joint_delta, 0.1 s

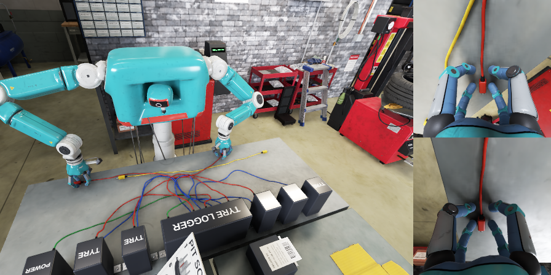R joints 21 88 -76 134 42 -57 112, 183 -409 833, 0 -7 -100, 72 -69 4, 36, tips 0 -25 123, 24 0 123, 0 25 123, -25 0 123. L joints 2 54 -46 136 36 -95 141, 195 288 833, -3 5 -100, -19 -98 -4, 36, tips 0 24 123, 24 0 123, 0 -25 123, -25 0 123. Torso joints 544. Base. Camera 960 -128 1591, -74 30 -60, 34 94 6

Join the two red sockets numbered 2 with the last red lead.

R500497500498498498502497t500504500i497500501m500495500r505500500 L501498498497499499500497t500497500i497500500m500504500r504500500 B500500500
